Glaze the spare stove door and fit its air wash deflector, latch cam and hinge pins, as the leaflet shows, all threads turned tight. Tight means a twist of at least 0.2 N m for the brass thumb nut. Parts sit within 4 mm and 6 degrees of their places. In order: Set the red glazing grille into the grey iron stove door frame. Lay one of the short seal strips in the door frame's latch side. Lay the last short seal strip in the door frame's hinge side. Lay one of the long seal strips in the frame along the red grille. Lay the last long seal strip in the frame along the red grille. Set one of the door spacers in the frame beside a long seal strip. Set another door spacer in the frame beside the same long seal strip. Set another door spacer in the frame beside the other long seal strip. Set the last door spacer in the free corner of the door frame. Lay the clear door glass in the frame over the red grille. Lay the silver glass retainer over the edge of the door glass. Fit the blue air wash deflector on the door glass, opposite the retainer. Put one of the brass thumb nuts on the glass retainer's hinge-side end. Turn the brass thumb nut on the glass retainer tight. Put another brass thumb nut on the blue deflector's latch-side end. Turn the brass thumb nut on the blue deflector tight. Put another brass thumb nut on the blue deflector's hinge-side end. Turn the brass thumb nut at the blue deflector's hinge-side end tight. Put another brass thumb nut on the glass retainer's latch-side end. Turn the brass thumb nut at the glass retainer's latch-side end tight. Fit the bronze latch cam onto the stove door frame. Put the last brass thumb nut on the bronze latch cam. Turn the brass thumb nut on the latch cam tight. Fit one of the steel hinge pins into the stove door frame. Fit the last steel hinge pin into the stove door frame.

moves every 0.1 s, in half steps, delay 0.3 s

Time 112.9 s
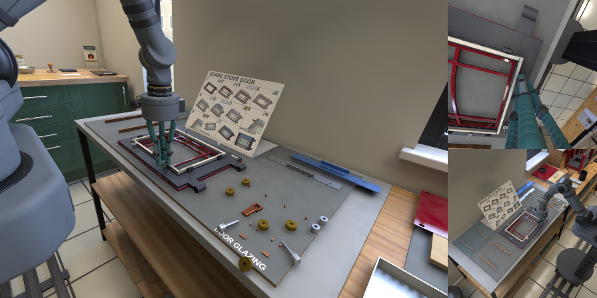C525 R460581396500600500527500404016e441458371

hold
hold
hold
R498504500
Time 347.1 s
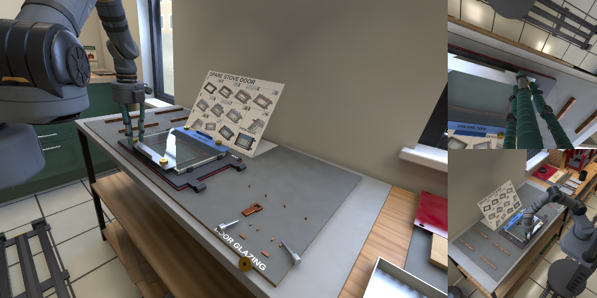C525 R425580431500600500412500452033e429464390

R500500500500388500500
R500500500500388500500
R500500500500388500500
R500500500500390500500
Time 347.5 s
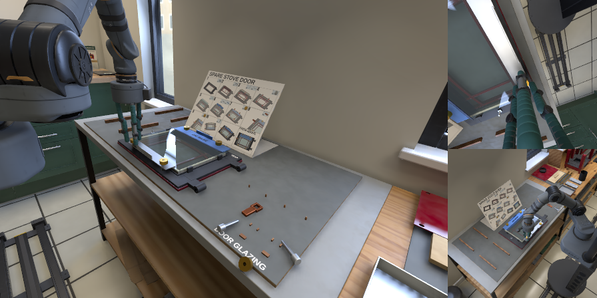C525 R425580431500600500476500403032e429463391

R500500500500388500500e502502498
R500500500500388500500
R500500500500388500500
R500500500500388500500
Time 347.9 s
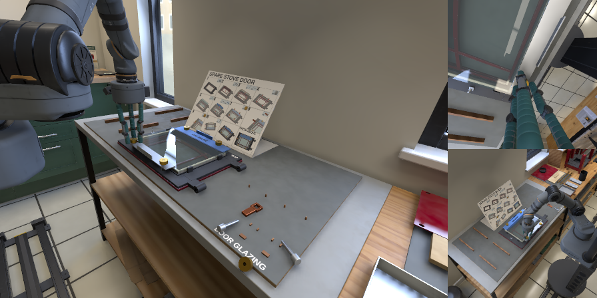C525 R424580431500600500556500417032e429463391

R500500502500390500500
R500500500500390498500
R500500498500388498500
R500500500500388500500
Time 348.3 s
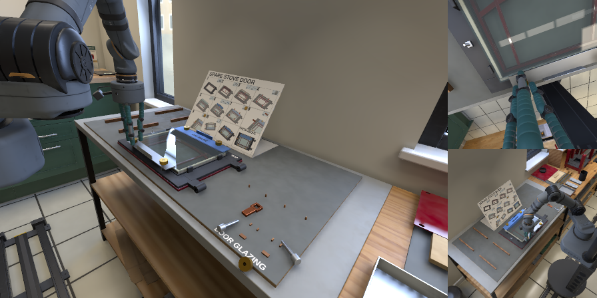C525 R424580431500600500599500485032e429462392

R500500500498390500500
R500500500498388500500
R500500500500388500500
R500500500500390500500e500500498
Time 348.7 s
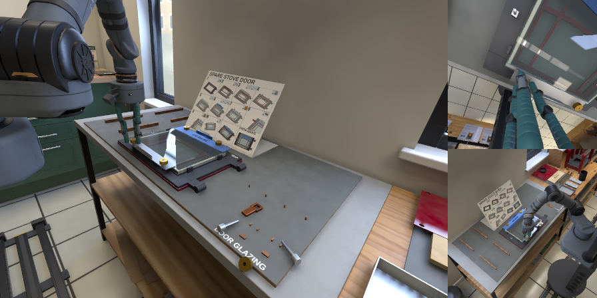C525 R424580431500600500578500563032e429461393

R500500500500390500500
R500500500500388500500
R500500502500388500500
R500500500500388500500
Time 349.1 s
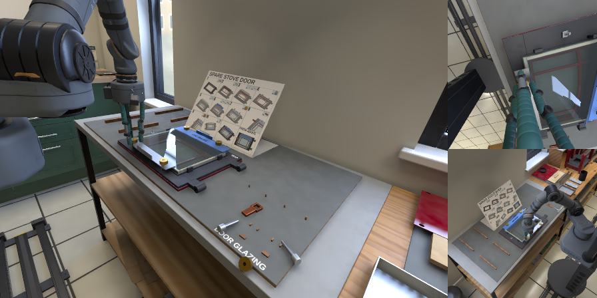C525 R424580431500600500506500600032e429461393

R500500500500388500500
R500500500500388500500
R500500500500398500500
R500500500500436500500
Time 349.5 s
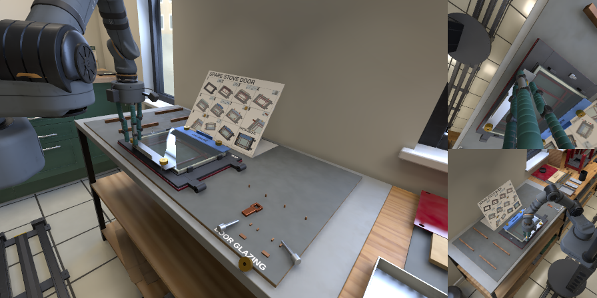C525 R424580431499600500430500572032e429461394

hold
R500500500500496500500
hold
hold
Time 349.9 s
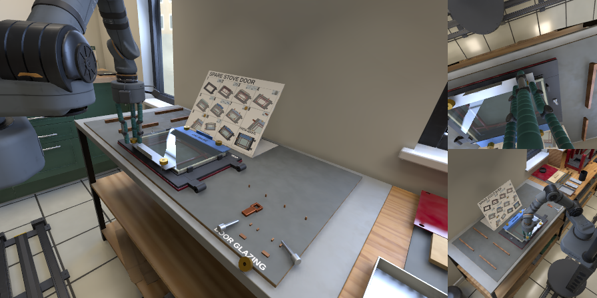C525 R424580431500600500405500530032e429460395

R500500500502548498481
R502500498502594498500e499502492
R500500498500610498500
R502500502500610500500
